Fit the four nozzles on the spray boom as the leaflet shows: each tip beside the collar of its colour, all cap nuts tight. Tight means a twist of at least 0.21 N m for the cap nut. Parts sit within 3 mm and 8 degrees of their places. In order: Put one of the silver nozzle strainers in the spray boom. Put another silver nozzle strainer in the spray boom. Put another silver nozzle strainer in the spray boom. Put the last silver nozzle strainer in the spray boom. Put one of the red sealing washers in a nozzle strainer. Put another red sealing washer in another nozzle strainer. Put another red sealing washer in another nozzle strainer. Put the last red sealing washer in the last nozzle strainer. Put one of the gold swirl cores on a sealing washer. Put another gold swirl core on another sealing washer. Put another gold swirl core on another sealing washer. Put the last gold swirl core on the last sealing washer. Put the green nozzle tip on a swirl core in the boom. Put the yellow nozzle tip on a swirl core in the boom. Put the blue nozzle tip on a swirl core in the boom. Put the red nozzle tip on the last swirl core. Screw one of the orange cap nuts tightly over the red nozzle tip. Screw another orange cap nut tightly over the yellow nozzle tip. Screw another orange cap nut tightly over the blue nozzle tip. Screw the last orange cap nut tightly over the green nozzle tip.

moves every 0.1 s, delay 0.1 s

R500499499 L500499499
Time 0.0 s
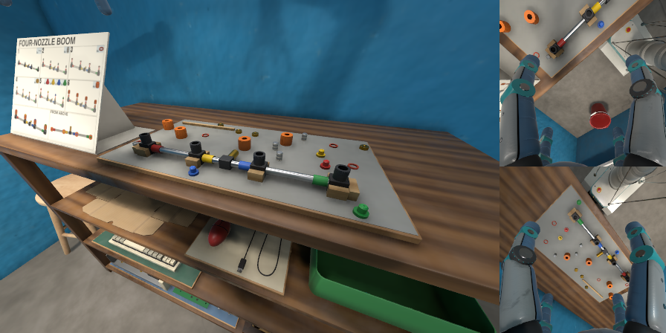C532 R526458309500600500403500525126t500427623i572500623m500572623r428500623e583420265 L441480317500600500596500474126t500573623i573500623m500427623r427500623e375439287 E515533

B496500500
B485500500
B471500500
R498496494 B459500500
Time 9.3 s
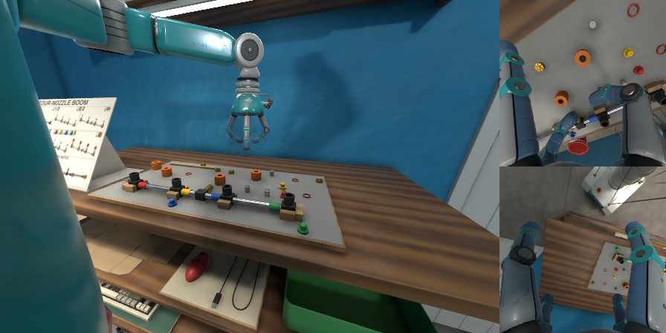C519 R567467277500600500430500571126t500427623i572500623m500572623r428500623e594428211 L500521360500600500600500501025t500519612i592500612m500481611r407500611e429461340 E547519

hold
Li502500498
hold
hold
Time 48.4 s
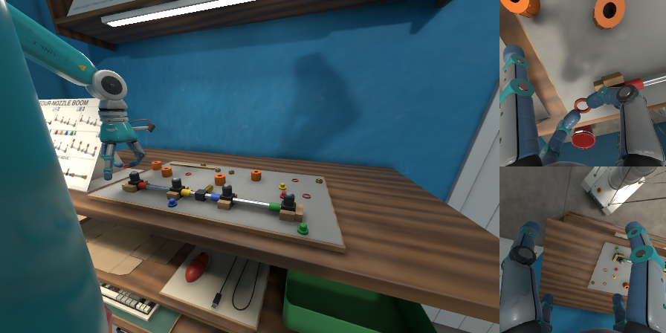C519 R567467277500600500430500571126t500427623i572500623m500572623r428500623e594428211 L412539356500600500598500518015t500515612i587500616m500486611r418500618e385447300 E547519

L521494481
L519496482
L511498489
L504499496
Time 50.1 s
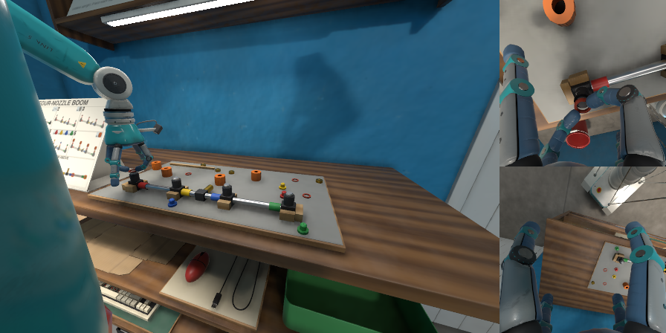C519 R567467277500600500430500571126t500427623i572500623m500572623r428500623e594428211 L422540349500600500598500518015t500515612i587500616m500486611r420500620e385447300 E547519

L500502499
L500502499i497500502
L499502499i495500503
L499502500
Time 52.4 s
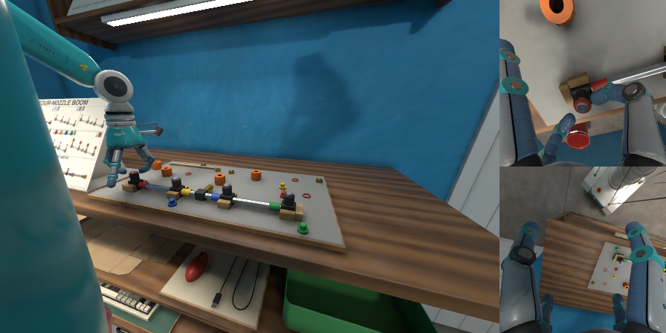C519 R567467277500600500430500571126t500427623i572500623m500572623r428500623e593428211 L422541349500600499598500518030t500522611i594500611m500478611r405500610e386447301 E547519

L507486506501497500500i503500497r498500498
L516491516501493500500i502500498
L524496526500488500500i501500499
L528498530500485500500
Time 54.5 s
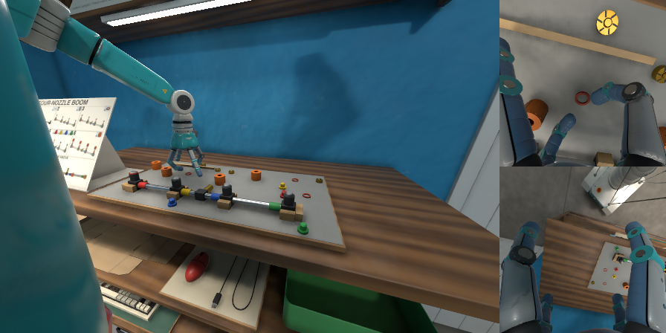C519 R567467277500600500430500571126t500427623i572500623m500572623r428500623e593428211 L448550377500600500574500568030t500522611i596500608m500478611r405500610e406460329 E547519

L499508499
hold
L500500500
hold
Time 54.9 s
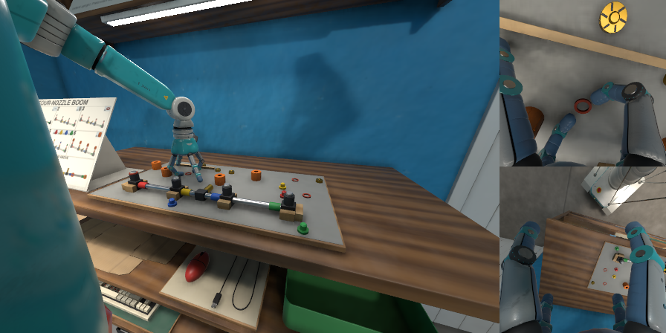C519 R567467277500600500430500571126t500427623i572500623m500572623r428500623e593428211 L448553377500600500574500568030t500522611i596500608m500478611r405500610e407462330 E547519

hold
Lt500496500m500504500r498500498
Lt500495500m500505500
L500499499t500495500
Lt500496500m500505500
Lt500496500m500505500r498500498
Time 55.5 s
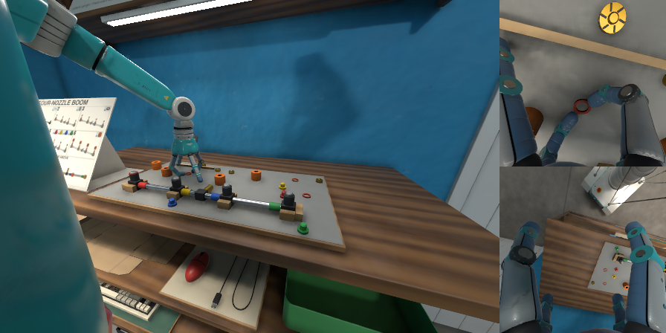C519 R567467277500600500430500571126t500427623i572500623m500572623r428500623e593428211 L448553377500600500574500568021t500517611i596500608m500483611r406500610e407462330 E547519

Lt500496500m500505500
Lt500496500m500505500
Lt500499498m500502498
Lt500497497i496500504m500506496r501500500
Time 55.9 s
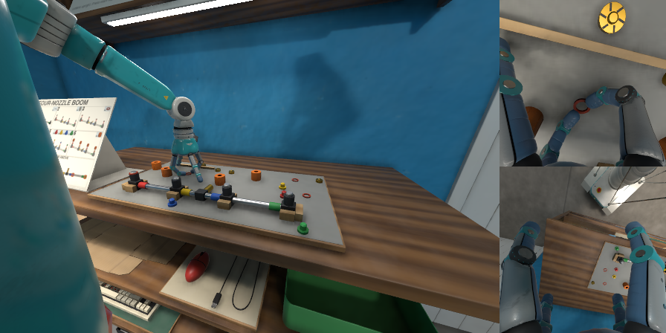C519 R567467277500600500430500571126t500427623i572500623m500572623r428500623e593428211 L448553377500600500574500568015t500514612i596500608m500485612r406500611e407462330 E547519

Li495500504r503500502
Lt500496498i495500504m500507497r504500503
Li495500504r504500503
Li495500504
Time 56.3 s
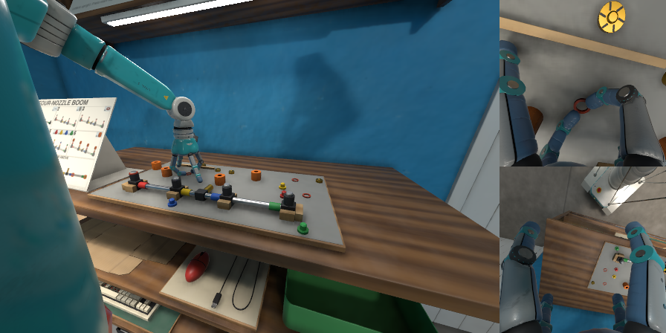C519 R567467277500600500430500571126t500427623i572500623m500572623r428500623e593428211 L448553377500600500574500568015t500514611i591500612m500486611r409500613e407462330 E547519

Li495500504r503500502
Lt500495497i494500504
hold
hold
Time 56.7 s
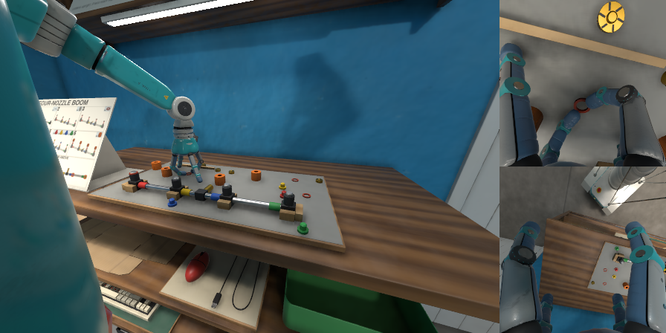C519 R567467277500600500430500571126t500427623i572500623m500572623r428500623e593428211 L448553377501600500574500568015t500514612i588500615m500486612r411500615e407462330 E547519

hold
L499500500i495500503m500507495r502500501
L499497500
L499492499
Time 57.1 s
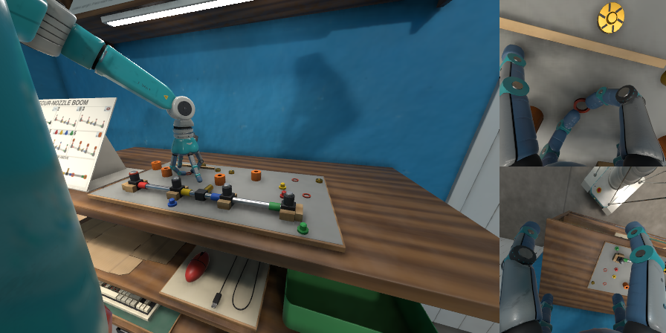C519 R567467277500600500430500571126t500427623i572500623m500572623r428500623e593428211 L448553377500600500574500568015t500514611i586500616m500486612r412500615e407461330 E547519

L500486497i495500503
L501481494
L502477486
L504475477
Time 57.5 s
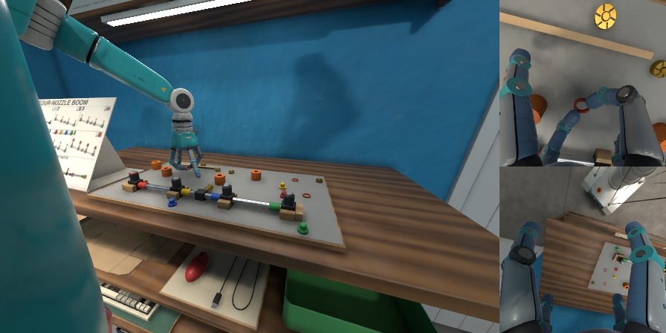C519 R567467277500600500430500571126t500427623i572500623m500572623r428500623e593428211 L449547375500600500574500568015t500514612i581500619m500486612r417500619e405459328 E547519

L505477469
L506481463
L507486460
L508490459
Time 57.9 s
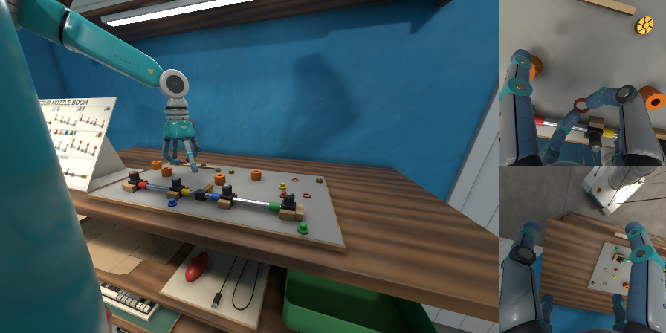C519 R567467277500600500430500571126t500427623i572500623m500572623r428500623e593428211 L451538361500600501574500567015t500514612i581500620m500486612r417500619e399454322 E547519

L508493459
L507496459
L506497464499500499500
L506498471
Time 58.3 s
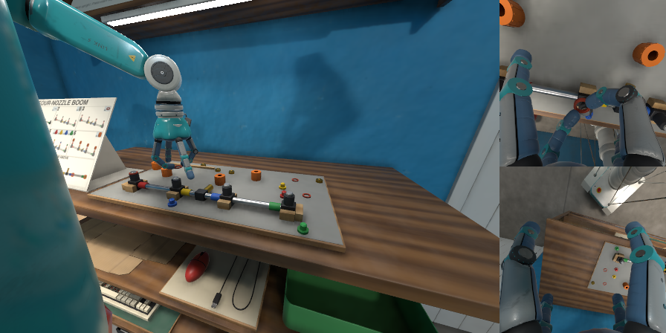C519 R567467277500600500430500571126t500427623i572500623m500572623r428500623e593428211 L455536344500600501574500567015t500514612i581500620m500486612r417500619e395451316 E547519

L503499484
L501499494
hold
hold
L499499500
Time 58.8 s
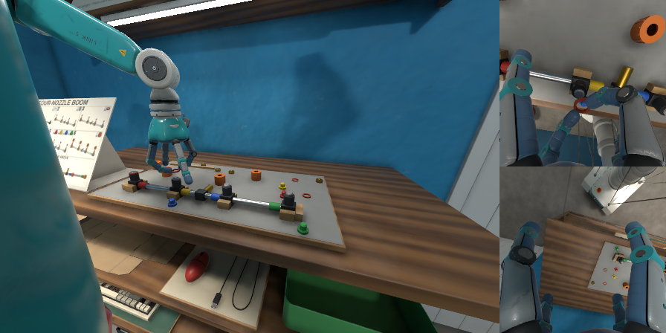C519 R567467277500600500430500571126t500427623i572500623m500572623r428500623e593428211 L456536338500600500574500567015t500514612i581500620m500486612r417500619e394450315 E547519

L498501501
L497503502
L498504501
L498504500
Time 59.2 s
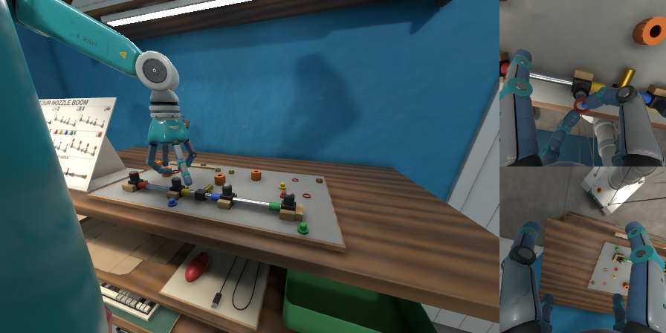C519 R567467277500600500430500571126t500427623i572500623m500572623r428500623e593428211 L455537339500600500574500567015t500514612i581500620m500486612r417500619e394450315 E547519

L499504500
L499504500
L499503500
L499503500
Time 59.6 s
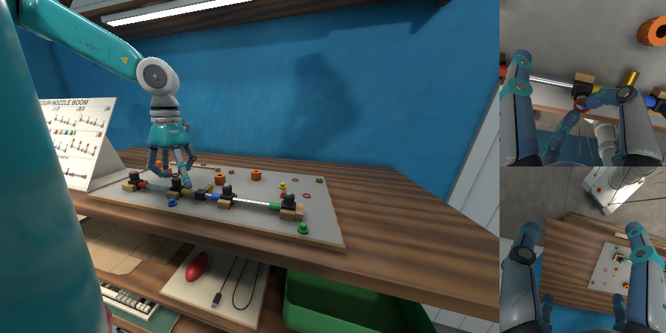C519 R567467277500600500430500571126t500427623i572500623m500572623r428500623e593428211 L455539339500600500574500567015t500514612i581500620m500486612r417500619e395451316 E547519

L500502500
L500502499
L500502499
L500502499
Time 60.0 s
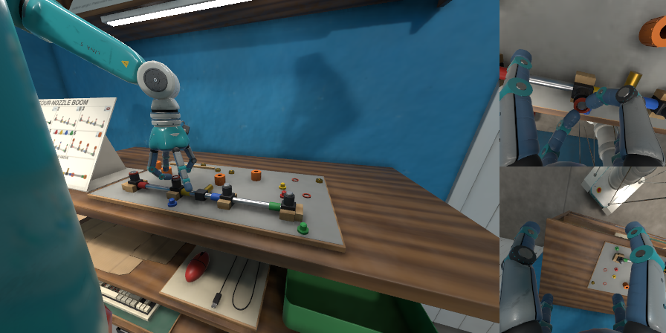C519 R567467277500600500430500571126t500427623i572500623m500572623r428500623e593428211 L455540339500600500574500567015t500514612i581500620m500486612r417500619e395451316 E547519

L499502499
L499502499
hold
L500499499
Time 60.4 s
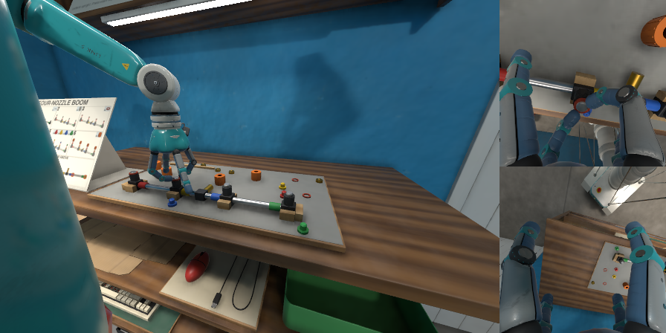C519 R567467277500600500430500571126t500427623i572500623m500572623r428500623e593428211 L455541339500600500574500568015t500514612i581500620m500486612r417500619e395452317 E547519

hold
hold
hold
L499499500
hold
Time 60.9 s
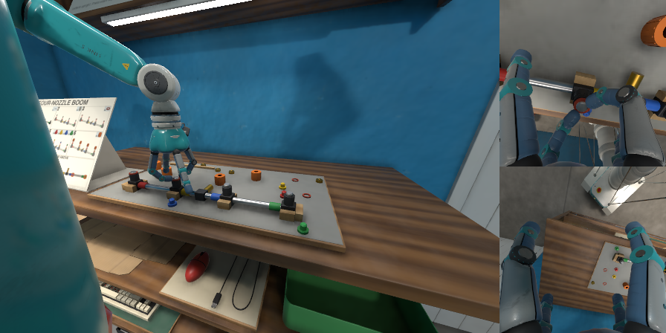C519 R567467277500600500430500571126t500427623i572500623m500572623r428500623e593428211 L455541339500600500574500567015t500514612i581500620m500486612r417500619e395452317 E547519

Lt500497498i499500500m500506496
Lt500499500m500502499r499500499
Lt500501500i501500500m500499500r499500500
Lt500502500i501500500m500498500
Lt500504500m500496500
Lt500507500i503500498m500493500r496500497
Li508500494r492500494
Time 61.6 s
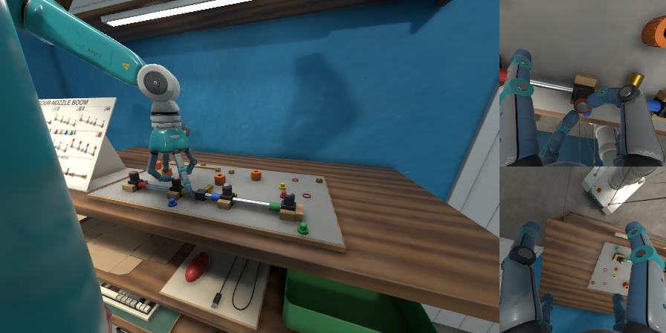C519 R567467277500600500430500571126t500427623i572500623m500572623r428500623e593428211 L455541339500600500574500568020t500517612i581500620m500484611r417500619e395452317 E547519

Li512500492r492500494
Li511500492r491500493
Li508500494r493500494
L500498499i504500496r494500495
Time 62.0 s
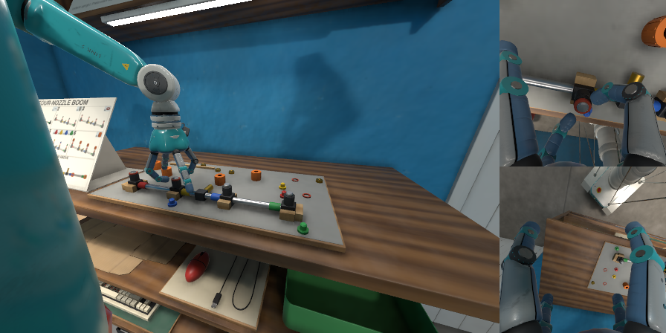C519 R567467277500600500430500571126t500427623i572500623m500572623r428500623e593428211 L455541339500600500574500568030t500522612i593500611m500479612r409500613e395452317 E547519

L501492499i503500497
L502485500
L513486504i502500498
L526492508
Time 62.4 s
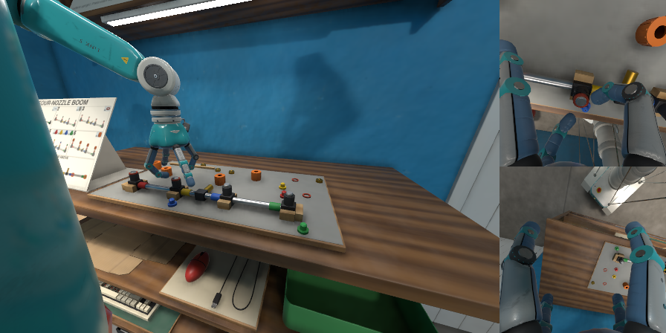C519 R567467277500600500430500571126t500427623i572500623m500572623r428500623e593428211 L456538339500600500574500568030t500522612i593500612m500478612r404500609e395451316 E547519

L538497512
L545499513i504500496
L548499514
L548499514
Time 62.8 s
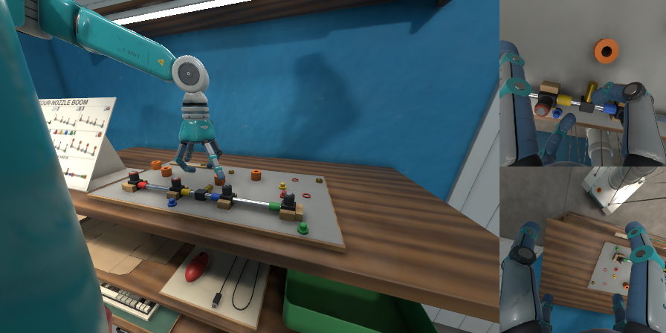C519 R567467277500600500430500571126t500427623i572500623m500572623r428500623e593428211 L473537345500600500574500567030t500522612i592500612m500478612r404500609e404456327 E547519

L547499514
L547499514e542512520
L547499513
L548498513501499500500
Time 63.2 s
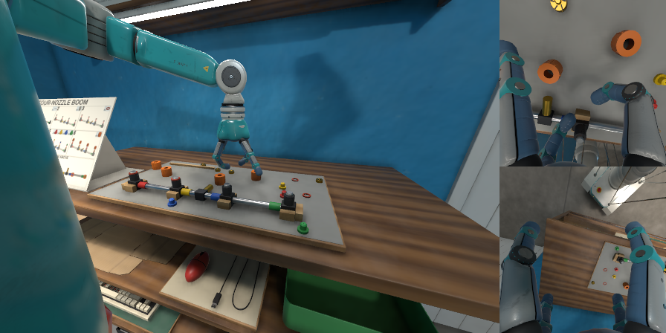C519 R567467277500600500430500571126t500427623i572500623m500572623r428500623e593428211 L493537351500600499574500568030t500522612i592500612m500478612r404500609e422463338 E547519

L547499514
L546499514
L547499514
L547498514
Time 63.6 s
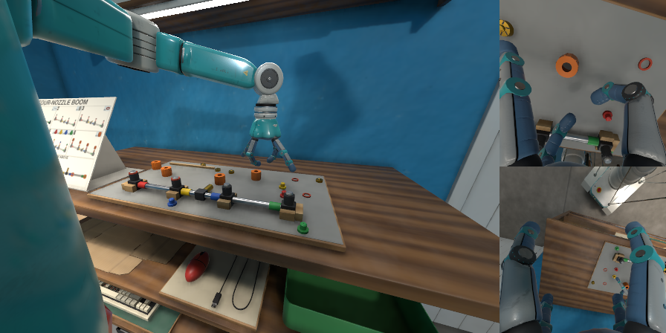C519 R567466277500600500430500571126t500427623i572500623m500572623r428500623e593428211 L514537358500600499573500568030t500522612i592500612m500478612r404500609e441468343 E547519

L546501513
L543505512
L532512509501500500500
L520516506
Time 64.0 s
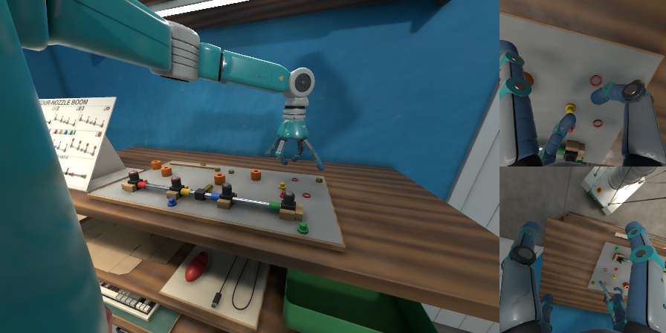C519 R567466277500600500430500571126t500427623i572500623m500572623r428500623e593428211 L533539364500600499573501568030t500522612i592500612m500478612r404500609e462473343 E547519

L509511503
hold
hold
hold
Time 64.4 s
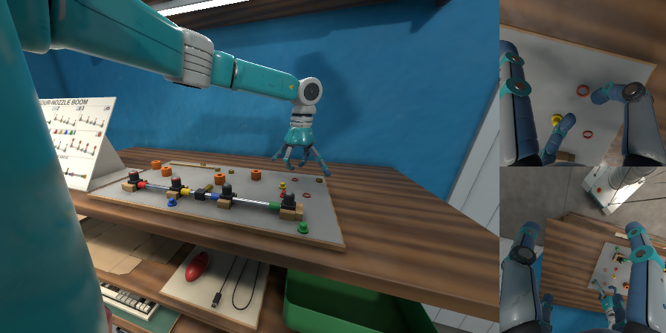C519 R567466277500600500430500571126t500427623i572500623m500572623r428500623e593428211 L537543365500600500573500568030t500522612i592500612m500478612r404500609e469477341 E547519

hold
hold
L500507499
L500514499
L500518499
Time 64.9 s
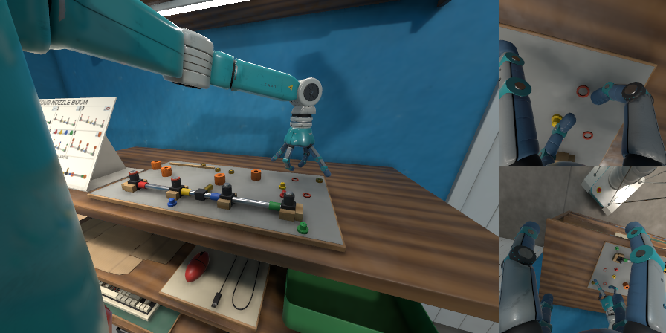C519 R567466277500600500430500571126t500427623i572500623m500572623r428500623e593428211 L537544365500600500573500568030t500522612i592500612m500478612r404500609e469477341 E547519

L500516500
L499512499
L499507499
L499503499
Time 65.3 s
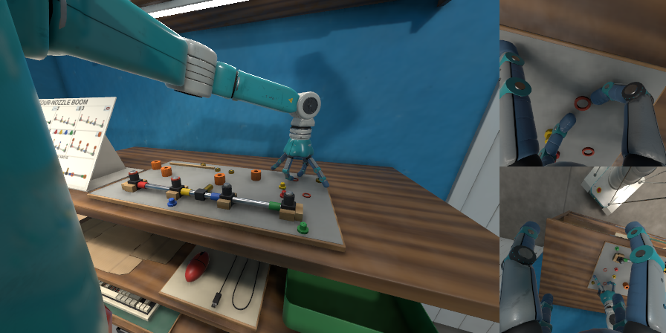C519 R567466277500600500430500571126t500427623i572500623m500572623r428500623e593428211 L537552365500600500573500568030t500522612i592500612m500478612r404500609e470481341 E547519

hold
hold
hold
hold
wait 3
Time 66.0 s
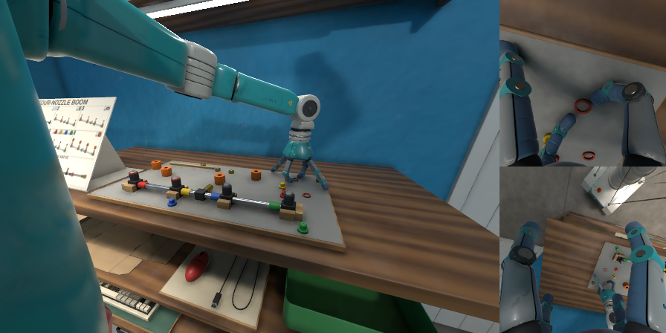C519 R567466277500600500430500571126t500427623i572500623m500572623r428500623e593428211 L537553365500600500573500568030t500522612i592500612m500478612r404500609e470482341 E547519

Lt500495500m500506500
hold
Lt500495500
Lt500496499m500506499
Lt500496500m500506500
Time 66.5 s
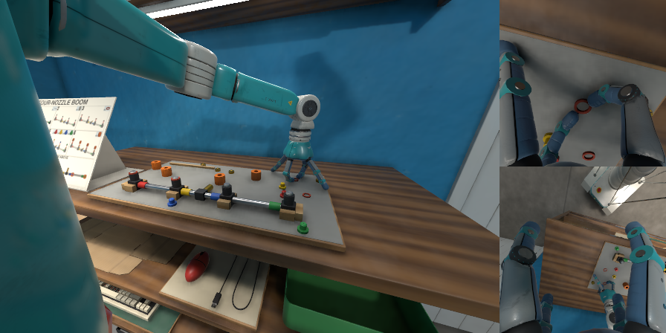C519 R567466277500600500430500571126t500427623i572500623m500572623r428500623e593428211 L537553365500600500573500568020t500517612i592500612m500484612r404500609e470482341 E547519

Lt500496500
Lt500501500m500503500
Lt500499498i503500497m500504497r501500501
Lt500497497i501500499m500506495r505500504
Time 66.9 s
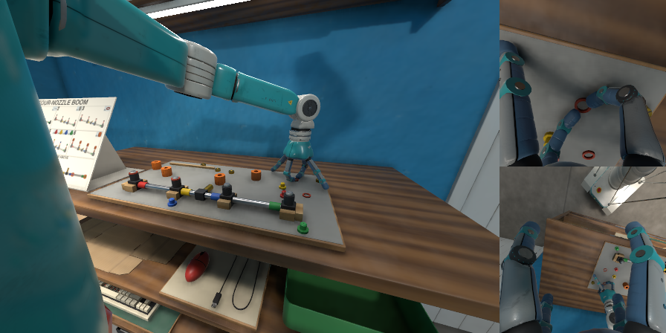C519 R567466277500600500430500571126t500427623i572500623m500572623r428500623e593428211 L537552365500600500573500568015t500515612i592500612m500487612r404500609e470482341 E547519

Lt500496497i498500501
Lt500495497i497500502m500506496r505500504
Li497500502r505500504
Lr505500504
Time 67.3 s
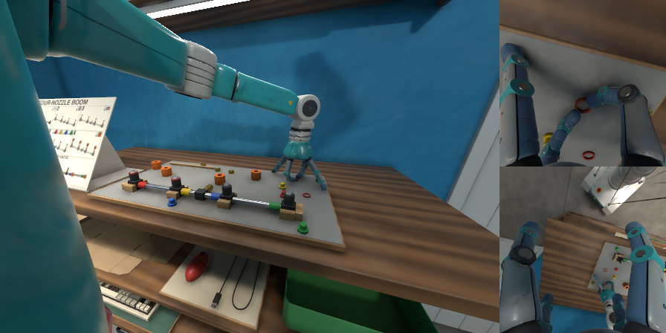C519 R567466277500600500430500571126t500427623i572500623m500572623r428500623e593428211 L537553365500600500573500568015t500516611i588500615m500487611r408500612e470482341 E547519

Li499500501r505500504
Lr506500504
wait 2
Lr506500504
L499498500
L498494499
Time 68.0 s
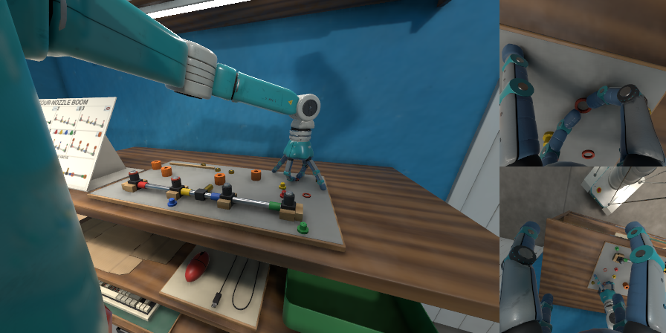C519 R567466277500600500430500571126t500427623i572500623m500572623r428500623e593428211 L537552365500600500573500568015t500516611i588500616m500487611r412500615e470482341 E547519

L498488498
L499483496r505500503
L497478490
L494475482
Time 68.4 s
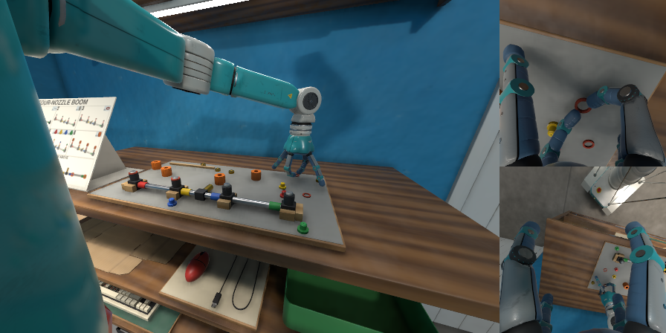C519 R567466277500600500430500571126t500427623i572500623m500572623r428500623e593428211 L537547363500600500573500568015t500516611i587500616m500487611r417500618e469479341 E547519

L491476474r502500501e485482504
L489479467e482481503
L487484463
L488488461r502500501
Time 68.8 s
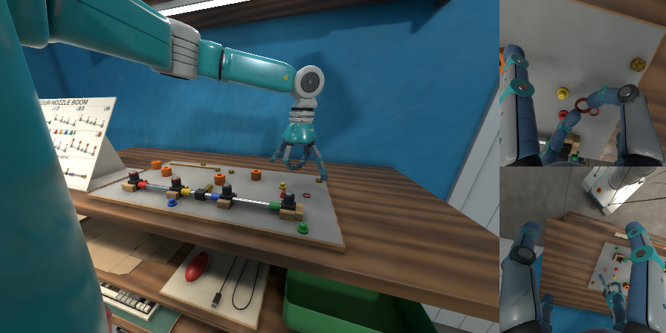C519 R567466277500600500430500571126t500427623i572500623m500572623r428500623e593428211 L533538351500600501573500568015t500516611i587500616m500487611r419500619e462472343 E547519

L487493460
L487494461499500500500
L487495460
L487497460
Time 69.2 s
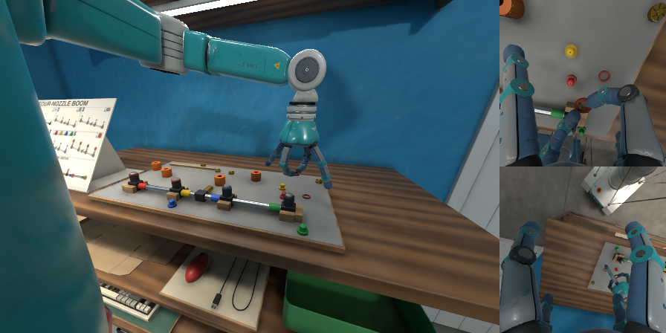C519 R567467277500600500430500571126t500427623i572500623m500572623r428500623e594428211 L528536335500600500573500568015t500516611i587500616m500487611r421500620e457469343 E547519

L488498463
L489498468
L492498478
L496499490
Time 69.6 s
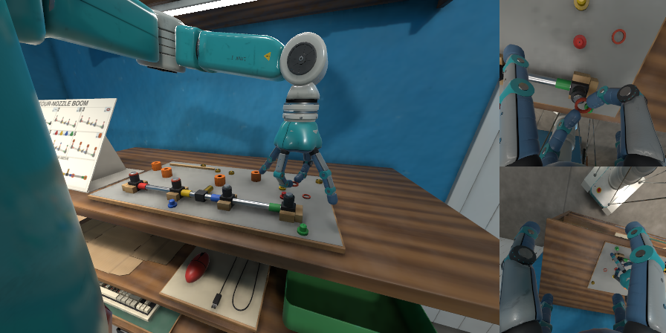C519 R567467277500600500430500571126t500427623i572500623m500572623r428500623e594428211 L523536320500600500573500568015t500516611i587500616m500487611r421500620e455469343 E547519

L499499497
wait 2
L499500500
L498501501
L497503502
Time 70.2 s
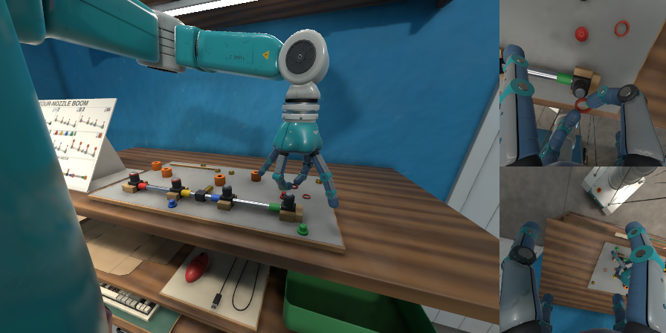C519 R567467277500600500430500571126t500427623i572500623m500572623r428500623e594428211 L523536319500600500573500568015t500516611i587500616m500487611r421500620e455469343 E547519

L497504502
L498504501
L499504500
L499504500
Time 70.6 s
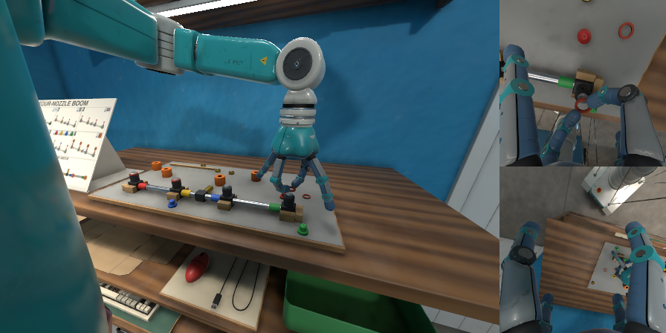C519 R567467277500600500430500571126t500427623i572500623m500572623r428500623e594428211 L522538320500600500573500568015t500516611i587500616m500487611r421500620e455470343 E547519

L499503500
L499502499
L500502499
L500502499
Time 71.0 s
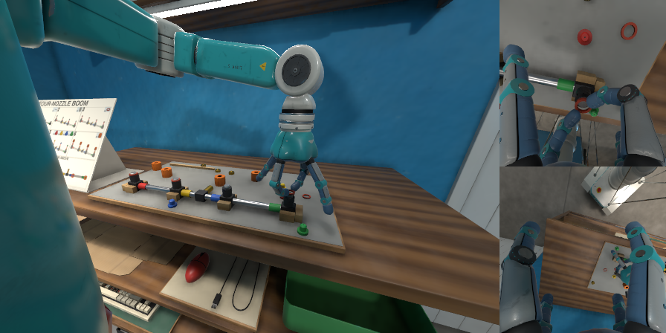C519 R567467277500600500430500571126t500427623i572500623m500572623r428500623e594428211 L522540320500600500573500568015t500516611i587500616m500487611r421500620e455471343 E547519

L499502499
L499502499
L499502500
L500502500
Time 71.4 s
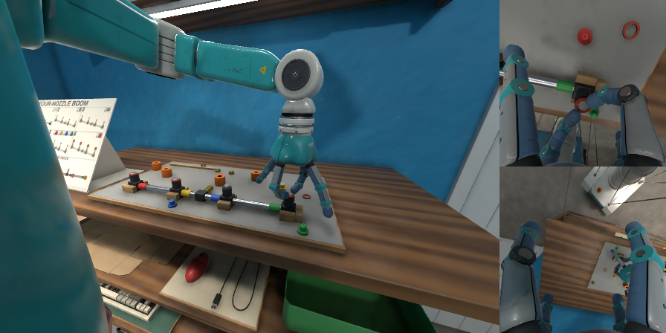C519 R567467277500600500430500571126t500427623i572500623m500572623r428500623e594428211 L522541319500600500573500568015t500516611i587500616m500487611r421500620e455472344 E547519

hold
L499498499
hold
hold
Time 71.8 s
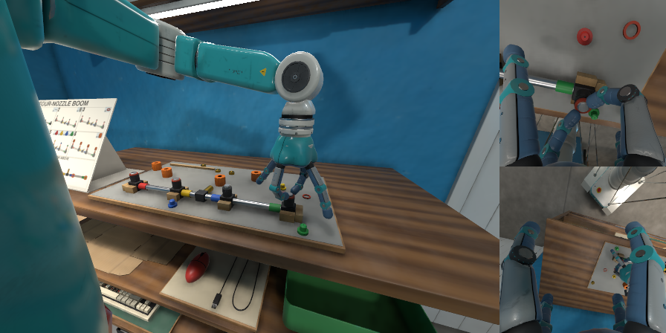C519 R567467277500600500430500571126t500427623i572500623m500572623r428500623e594428211 L522542320500600500573500568015t500515611i587500616m500487611r421500620e455472344 E547519

hold
L500499500
hold
Lt500497499m500504498
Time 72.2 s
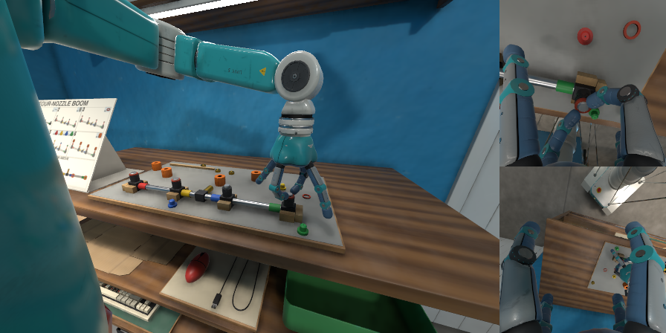C519 R567467277500600500430500571126t500427623i572500623m500572623r428500623e594428211 L522542320500600500573500568015t500515611i587500616m500487611r421500620e455472344 E547519

Lt500499500m500501500
Lt500501500m500499500
Lt500503500m500497500
Lt500505500m500496500
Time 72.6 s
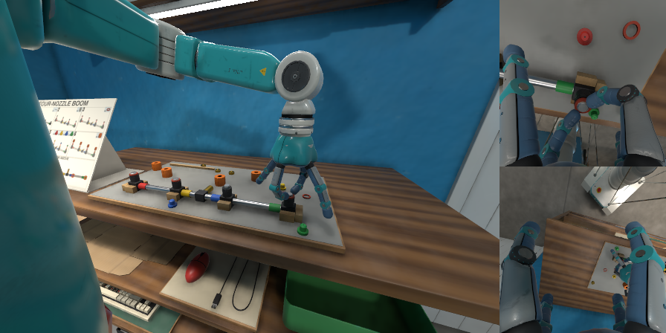C519 R567467277500600500430500571126t500427623i572500623m500572623r428500623e594428211 L522542320500600500573500568016t500516611i587500616m500486611r421500620e455472344 E547519

Lt500507500i502500498m500492500r496500498
Lt500504500i505500496r490500494
Li504500497r489500493
Lr489500493
